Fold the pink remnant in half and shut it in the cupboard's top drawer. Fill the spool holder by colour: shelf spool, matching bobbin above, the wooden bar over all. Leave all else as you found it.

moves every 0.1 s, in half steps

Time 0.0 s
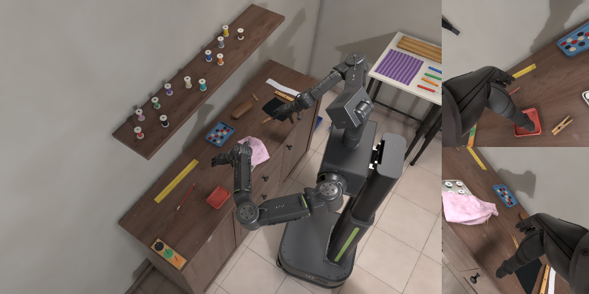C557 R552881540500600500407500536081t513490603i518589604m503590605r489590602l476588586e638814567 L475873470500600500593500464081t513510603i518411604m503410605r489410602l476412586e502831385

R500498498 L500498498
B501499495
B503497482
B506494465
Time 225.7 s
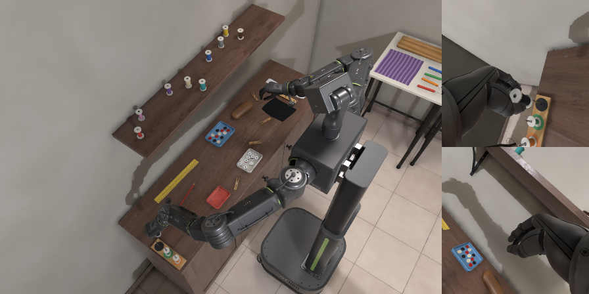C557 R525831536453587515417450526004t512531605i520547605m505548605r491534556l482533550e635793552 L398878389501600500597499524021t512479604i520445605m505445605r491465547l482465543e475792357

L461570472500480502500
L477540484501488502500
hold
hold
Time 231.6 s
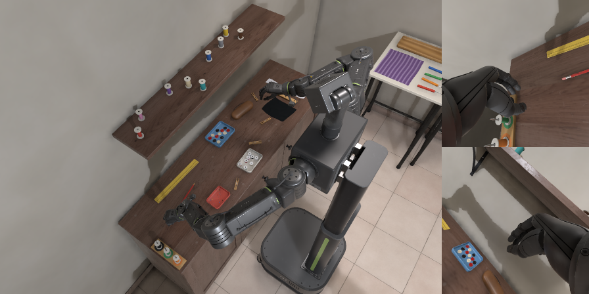C557 R525831536453587515417450526004t512531605i520547605m505548605r491534556l482533550e635793552 L418889410500600500598500482027t513480604i520441605m505440605r492466556l483467550e474796358

L581496575500548500500
L579496574500546500500e497500505
L579496574502546499500e494496509
L579496574502546499500e490498516
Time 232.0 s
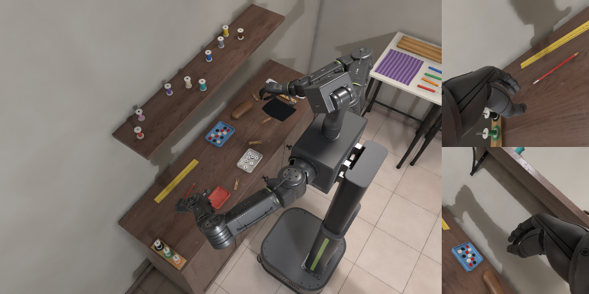C557 R525831536453587515417450526004t512531605i520547605m505548605r491534556l482533550e635793552 L431888422500600500590500456028t513481604i520441605m505441605r492466556l483467550e474796358

L579496574500546498500e490504518
L579496574500546500500e492512517
L578496572500546500500e489510522
L578494572502546500500
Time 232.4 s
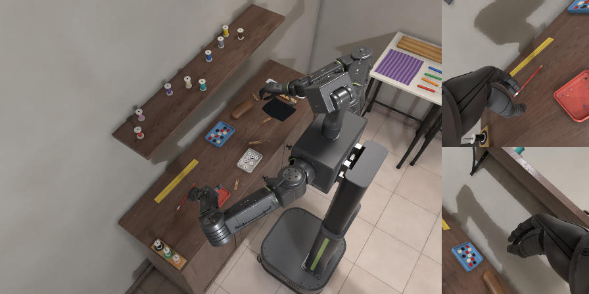C557 R525831536453587515417450526004t512531605i520547605m505548605r491534556l482533550e635793552 L445888435500600500575500433028t513481604i520441605m505441605r492466556l483467550e473797361

L578496572500546498500
L578496572500546498500
L577496574500546498500
L577496574500546500500
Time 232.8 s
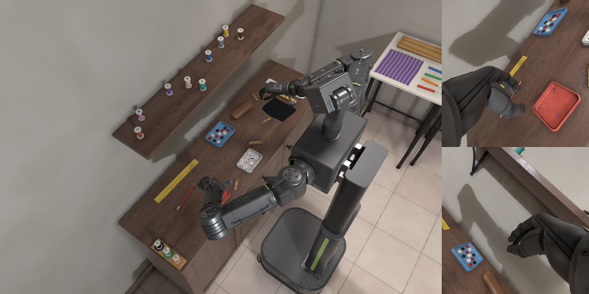C557 R525831536453587515417450526004t512531605i520547605m505548605r491534556l482533550e635793552 L457887447500600500554500416028t513481604i520441605m505441605r492466556l483467550e470798367

L577494574500546500500e477500564
L578494572502546500500e476492568
L578494572502546499500e477490573
L578496570500546498500
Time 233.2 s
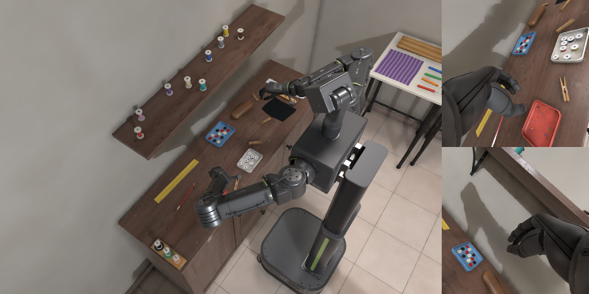C557 R525831536453587515417450526004t512531605i520547605m505548605r491534556l482533550e635793552 L470887460500600500529500404028t513481604i520441605m505441605r492466556l483467550e466798378

L578496572500546500500
L578496572500546500500
L576494571500546500500
L568494561500540498500
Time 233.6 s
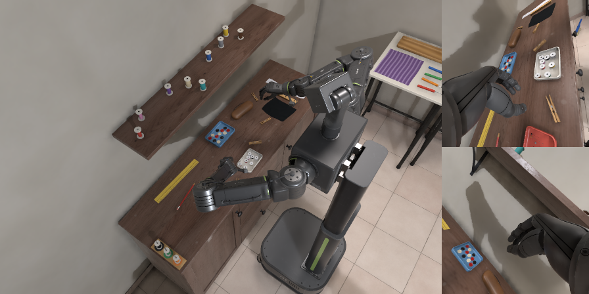C557 R525831536453587515417450526004t512531605i520547605m505548605r491534556l482533550e635793552 L483886472500600500503500400028t513481604i520441605m505441605r492466556l483467550e464796393

L556496550502532499500
L534498531502520500500
L517498514
hold
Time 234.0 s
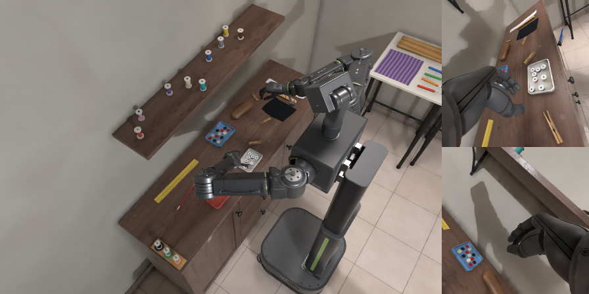C557 R525831537453587515417450526004t512531605i520547605m505548605r491534556l482533550e635793552 L491886479500600500488500401028t513481604i520441605m505441605r492466556l483467550e463795403

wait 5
L501500496
hold
hold
hold
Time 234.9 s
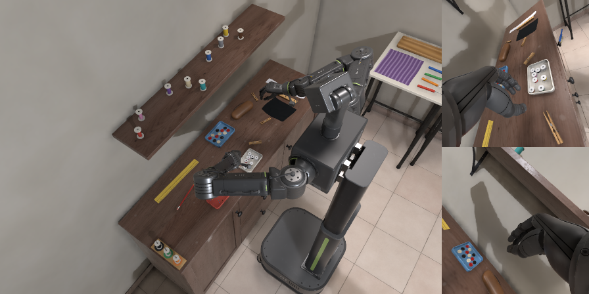C557 R525831536453587515417450526004t512531605i520547605m505548605r491534556l482533550e635793552 L491886479500600500488500401028t513481604i520441605m505441605r492466556l483467550e463795402

Li500499500
Lt500503501i500495501m500503499
Lt500512502i498488502m499514489
Lt500522501i497479501m499522474
Lt500524499i494477498m500519466
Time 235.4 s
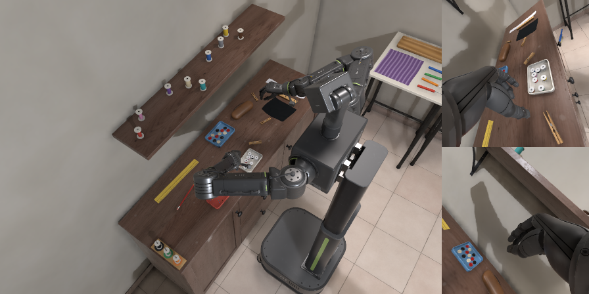C557 R525831536453587515417450526004t512531605i520547605m505548605r491534556l482533550e635793552 L491886479500600500488500401042t513496606i518424607m504459587r492466556l483467550e463795402

Lt500519497i495485497m501509473
Li496491497m501502483
Lm501500492
hold
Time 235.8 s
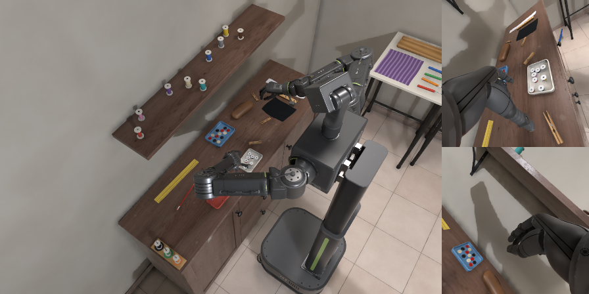C557 R525831536453587515417450526004t512531605i520547605m505548605r491534556l482533550e635793552 L491886479500600500488500401060t512510603i513411604m505464564r492466556l483467550e463795402

Lm500500498
L503506505t500496501i500510501
L507524524t500490501i500515501
L510544545t500488501i500516501
L512562564t500487500i500513500
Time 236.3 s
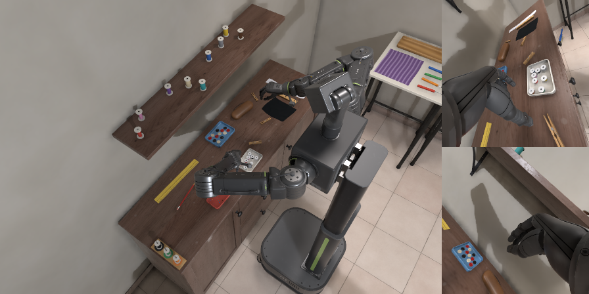C557 R525831536453587515417450526004t512531605i520547605m505548605r491534556l482533550e635793552 L491889482500600500488500401045t513502605i513425605m505464563r492466556l483467550e464798406

L514572571t500489500i500513500
L514580565t500488500i500512500e531562577
L511578548t500488500i500505500e533562561
L508570529t500490500i500504500e529556542
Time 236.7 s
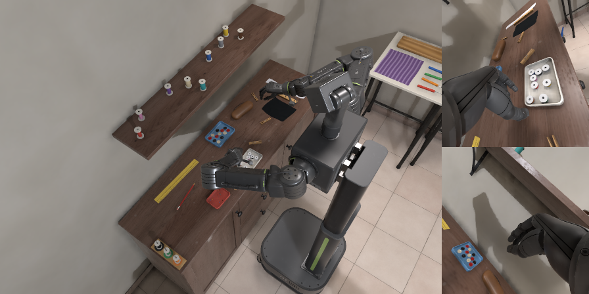C557 R525832537453587515417450526004t512531605i520547605m505548605r491534556l482533550e635793552 L493902494500600500488500401024t513488605i513439605m505464563r492466556l483467550e469808419

L504552511t500501500e521544517
L502530500t501497499i501509498m500500498r500500498l500500499e512528509
Lt500498500i500501500m500500499r500500499l500501500e506514501
L500502498500500500500t500495500i500502500
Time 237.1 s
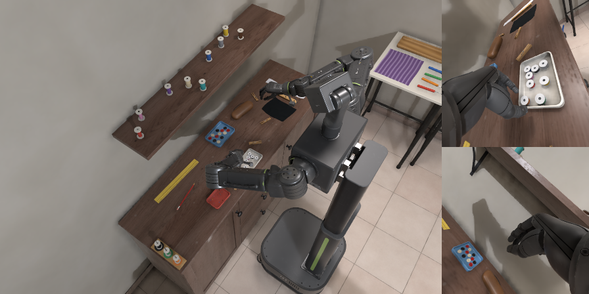C557 R525831537453587515417450526004t512531605i520547605m505548605r491534556l482533550e635793552 L494909495500600500488500401017t513483604i513444604m505464561r492466555l482467549e472814422

Lt499500500i499496501m500500501r500500501l500500501
Lt500498500i500501500
Lt500499500i500498500
Lt500499500i500499500
L501500502507512497500
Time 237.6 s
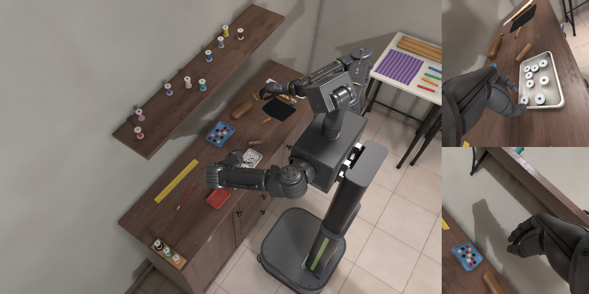C557 R525831537453587515417450526004t512531605i520547605m505548605r491534556l482533550e635793552 L494909496500600500488500401016t513481604i513441605m505464562r492466556l482467550e472814422

L504502507513524497500
L505504512517534496500
L507506514518538494500
L507506516520538494500
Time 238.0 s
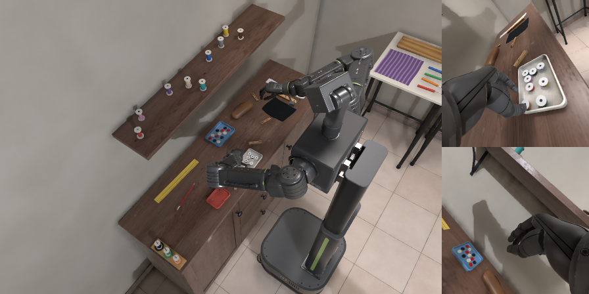C557 R525831537453587515417450526004t512531605i520547605m505548605r491534556l482533550e635793552 L495910498503600508472508404016t513481604i513441605m505464562r492466556l482467550e472814423

L507510516520536494500
L504516509513526497500
L503522505509516498500
L505518505
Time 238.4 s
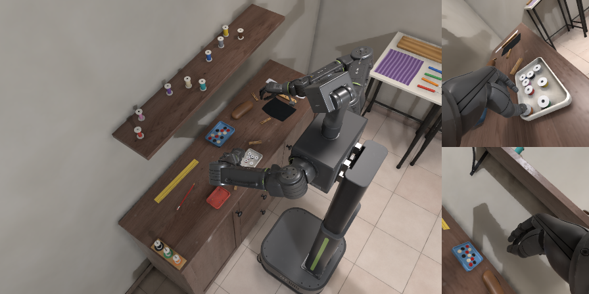C557 R525831537453587515417450526004t512531605i520547605m505548605r491534556l482533550e635793552 L495912500508599515456517412016t513481604i513441605m505464562r492466556l482467550e475817426

L508510510
L511508513
L513508515
L513508515
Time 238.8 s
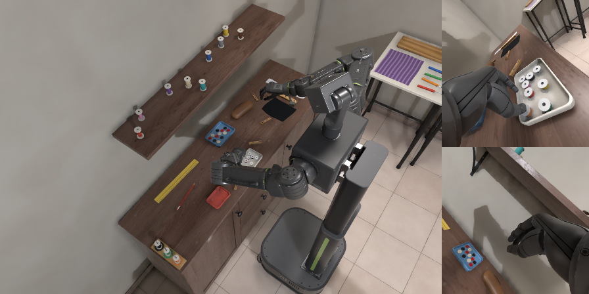C557 R525831536453587515417450526004t512531605i520547605m505548605r491534556l482533550e635793552 L497913502508598516455518412015t512480604i513441605m505464562r492466556l482467550e476818428

L511508515
L510506511t501501501
L505504503
L501492496495500503500
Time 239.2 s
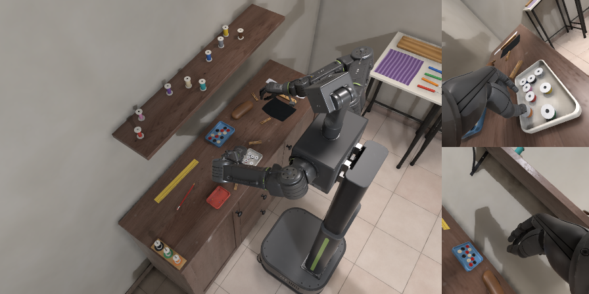C557 R525831536453587515417450526004t512531605i520547605m505548605r491534556l482533550e635793552 L498913504508599515455517412017t512481604i513441605m505464562r492466556l482467550e477818430

L497480487488500505500
L490478479479500510500
L486484470474498512500
L488494474479498511500t500499500
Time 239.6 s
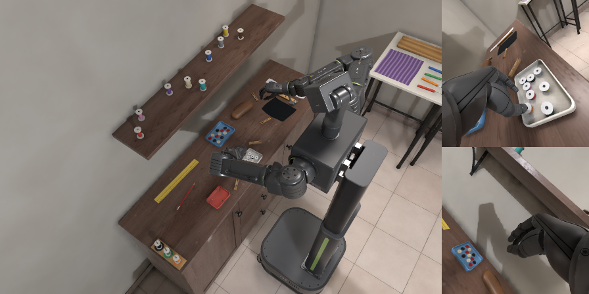C557 R525832537453587515417450526004t512531605i520547605m505548605r491534556l482533550e635793552 L497910502503600506454507411017t513482605i513441605m505464562r492466556l482467550e476810434

hold
hold
hold
hold
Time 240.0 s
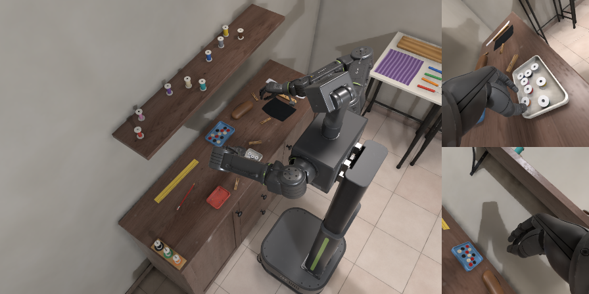C557 R525831537453587515417450526004t512531605i520547605m505548605r491534556l482533550e635793552 L496910500500600501455501411016t513481605i513441605m505464562r492466556l482467550e476807437

hold
L499512494500502500500t500498499
L498526491498502500500t500493498i500505499m500500499r500500499l500500499
L498536491t500499500i500501500m500499500r499500500l500500499
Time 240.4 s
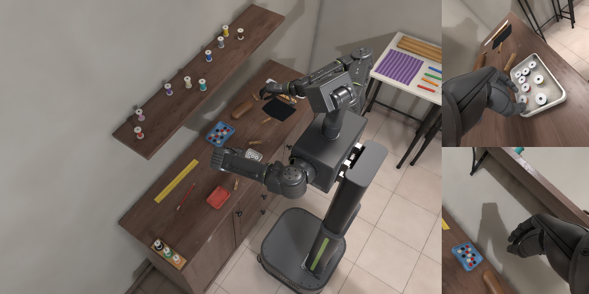C557 R525831537453587515417450526004t512531605i520547605m505548605r491534556l482533550e635793552 L495913499500600500454500411011t513477604i513443605m505464562r492466555l482467550e477808437

L497534493t500497500i500502500m500499500r500500499
L501522496t500493499i501507499m500500498r500500498l500500499
Lt500501500i499500500m500500501r501500500l500500501
Lr500500501
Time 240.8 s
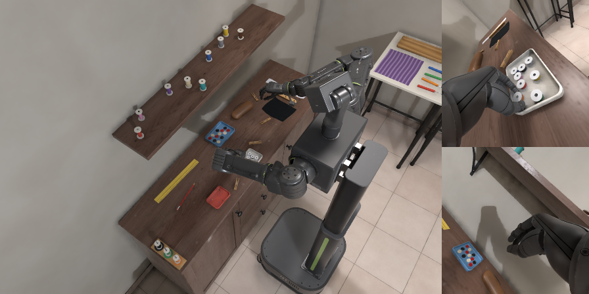C557 R525831537453587515417450526004t512531605i520547605m505548605r491534556l482533550e635793552 L495917499500600500454500411009t513476604i513445605m505463561r492466554l482467550e479812438

Lt499505501i499497501
Li500497501
Li500497501
Lt500495500i500504500
L499502496
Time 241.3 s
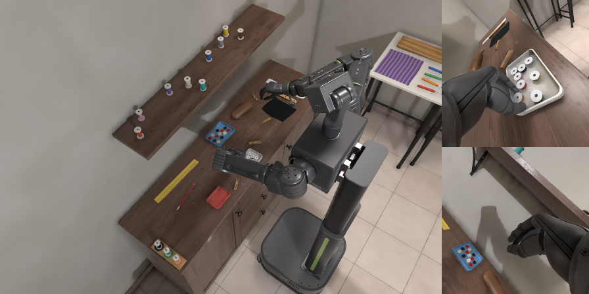C557 R525831537453587515417450526004t512531605i520547605m505548605r491534556l482533550e635793552 L496916499500600500454500411011t513477605i513444605m505463563r492466555l482467550e479812438

Lt500494500i500505500
Lt500499500i500502500
Lt500496499i501506499m500500499l500500499
Lt501491497i502510497m500500497r500500498l501500498
Lt501488496i502513496
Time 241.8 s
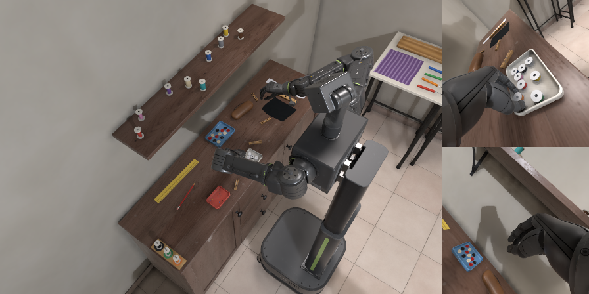C557 R525831537453587515417450526004t512531605i520547605m505548605r491534556l482533550e635793552 L495916499500600500454500411008t513474605i513446606m505463562r492466555l482467550e479812437

Lm500500497r500500497l501500498
Lt501488496i502512496m500500497l501500498
Lt501488497r500500498
Lm500500497r500500498l500500498
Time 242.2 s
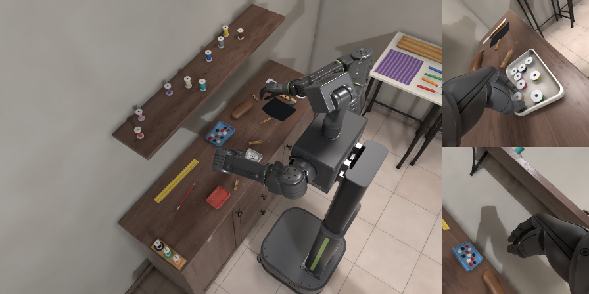C557 R525831537453587515417450526004t512531605i520547605m505548605r491534556l482533550e635793552 L495916499500600500454500411007t513474604i513446605m505463558r492466552l483467547e479812437

hold
Lm500500497r500500498l500500498
hold
L500498498m500500498r500500498l500499498
L500474498
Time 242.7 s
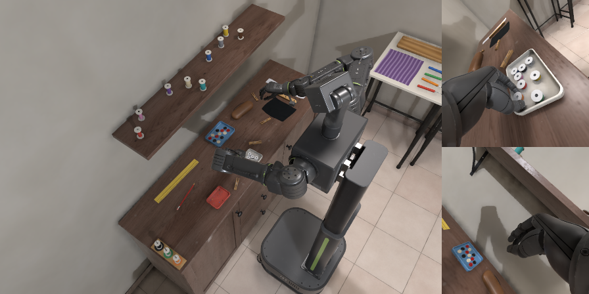C557 R525831537453587515417450526004t512531605i520547605m505548605r491534556l482533550e635793552 L495916499500600500454500411007t513474604i514446605m506463554r492467550l482467545e479812437

L499446496m500499498r500499498
L492420484500492500500
L483414467500482500500
L473432448500470500500
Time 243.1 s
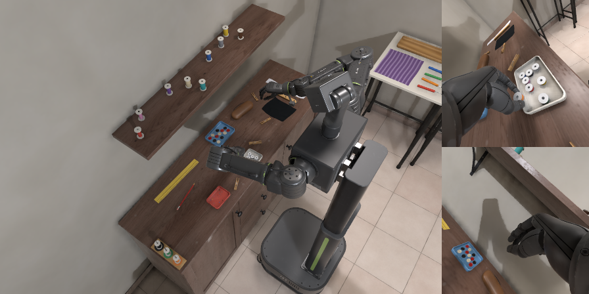C557 R525832537452587515417450526004t512531605i520547605m505548605r491534556l482533550e635793552 L494906497500600500458500409007t512474604i514446605m506462553r492466548l482466544e473802434

L465456432500460500500
L459474422500456498500
L455484420500454498500
L453486419500454500500t503488496r500499499l500499499
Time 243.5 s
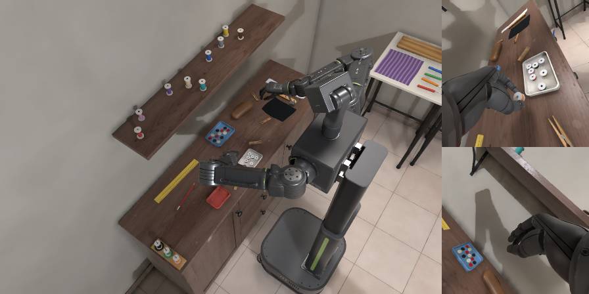C557 R525831536452587515417450526004t512531605i520547605m505548605r491534556l482533550e635793552 L487900486500600500481500402007t512474604i514446605m506462553r492466548l482466544e466801415

L453488419500452500500
L455488420500452500500
L455488420500452500500
L455488420500452500500
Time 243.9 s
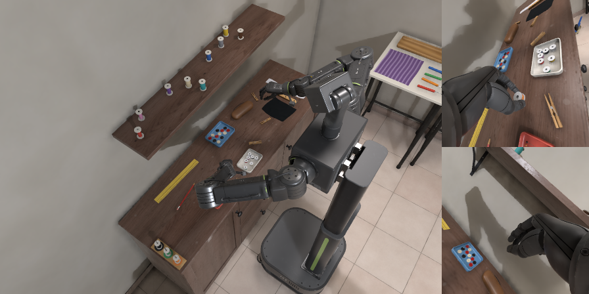C557 R525831536452587515417450526004t512531605i520547605m505548605r491534556l482533550e635793552 L479898473500600500509500400007t514474604i514446605m506462553r492465547l482465543e465805395

L455488420500452500500
L455488422500454500500e516502415
L455488422500454500500e518500422
L455488422500454500500e519494428
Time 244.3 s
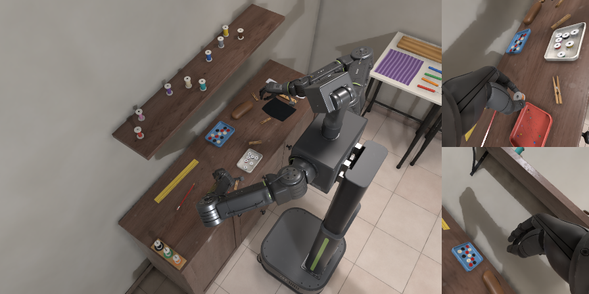C557 R525831536453587515417450526004t512531605i520547605m505548605r491534556l482533550e635793552 L471896459500600500536500407007t514474604i514446605m506462553r492465547l482465543e467805379

L457488422500452500500e520492431
L457488422500452502500
L457488422500452502500
L455488420500454500500
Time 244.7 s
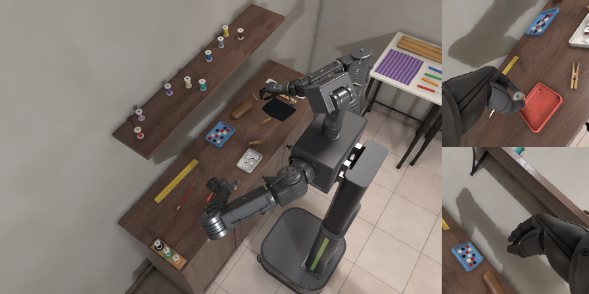C557 R525831536453587515417450526004t512531605i520547605m505548605r491534556l482533550e635793552 L464894446500600500561500420007t514474604i514446605m506462553r492465547l482465543e471804367

L455488420500454500500
L455488422500452500500
L457488422500452500500
L457488422500452500500
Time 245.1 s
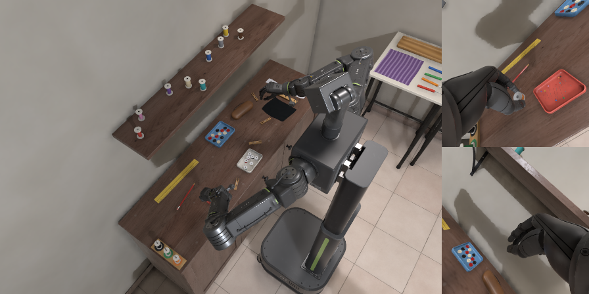C557 R525831536453587515417450526004t512531605i520547605m505548605r491534556l482533550e635793552 L455892433501600501580500440007t514474604i514446605m506462553r492465547l482465543e475802358

L457488422498452501500
L457488422498452501500
L457488422500454502500
L457488422500454500500
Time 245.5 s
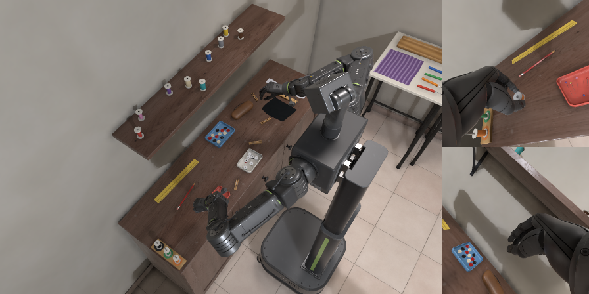C557 R525831536453587515417450526004t512531605i520547605m505548605r491534556l482533550e635793552 L448890420500600500594500465007t514474604i514446605m506462553r492465547l482465543e479800352

L457486422500452500500
L457486422500452500500
L455486422500452502500
L455488422498454501500
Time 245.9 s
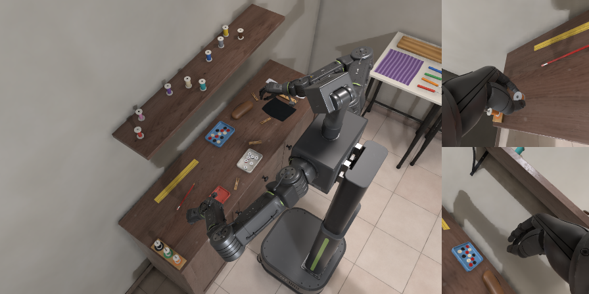C557 R525831536453587515417450526004t512531605i520547605m505548605r491534556l482533550e635793552 L440888407500600501600500492007t514474604i514446605m506462553r492465547l482465543e482797348

L455488420498454500500
L451488412500454500500
L447488403500454500500
L441492394500462502500
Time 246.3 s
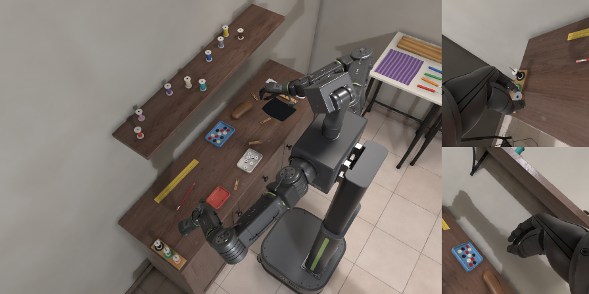C557 R525831536453587515417450526004t512531605i520547605m505548605r491534556l482533550e635793552 L431886392501600501598499519007t514474604i514446605m506462553r492465547l482465543e485795345

L436496388500472502500
L436506388
L442516396
L460532427
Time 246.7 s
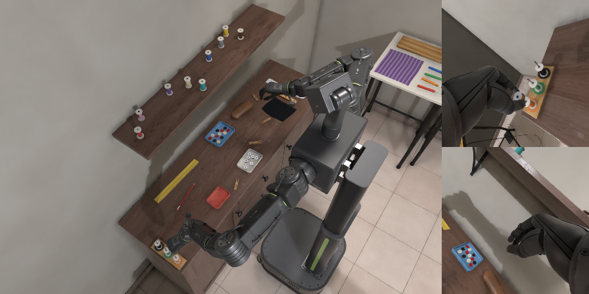C557 R525831536453587515417450526004t512531605i520547605m505548605r491534556l482533550e635793552 L420887374500600501595499531007t514474604i514446605m506462553r492465547l482465543e486794343

L479542460e481510518
L493536486
hold
Lt500488496r499499500
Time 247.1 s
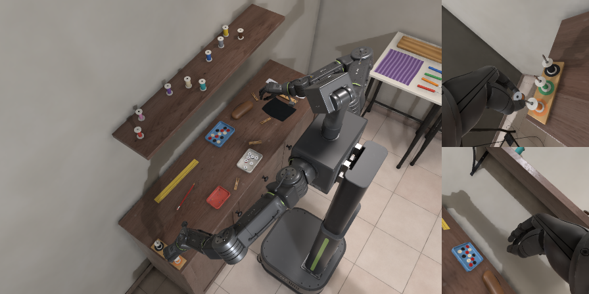C557 R525831536453587515417450526004t512531605i520547605m505548605r491534556l482533550e635793552 L417893369500600501595500531007t514474604i514446605m506462553r492465547l482465543e484796345

hold
hold
hold
hold
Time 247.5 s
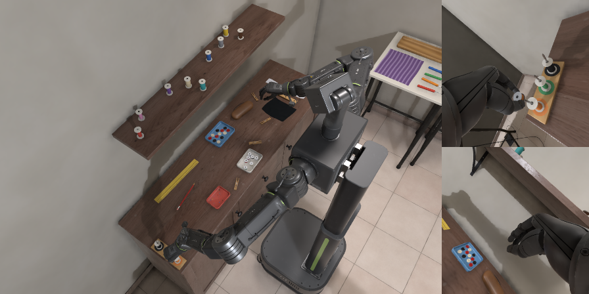C557 R525831536453587515417450526004t512531605i520547605m505548605r491534556l482533550e635793552 L417893369500600500595500531007t513474604i514446605m506462553r491464547l482465543e484796346

hold
hold
L504498501
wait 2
L502498500
Lt502488497
hold
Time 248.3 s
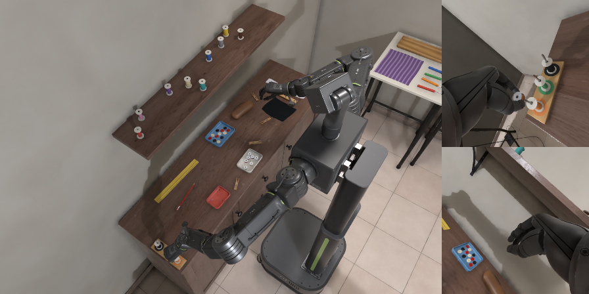C557 R525831536453587515417450526004t512531605i520547605m505548605r491534556l482533550e635793552 L417893369500600500595500531007t513474604i514446605m506462553r491464547l482465543e484796346

L504502501
L505508505
L507514506500500502500
L505520505
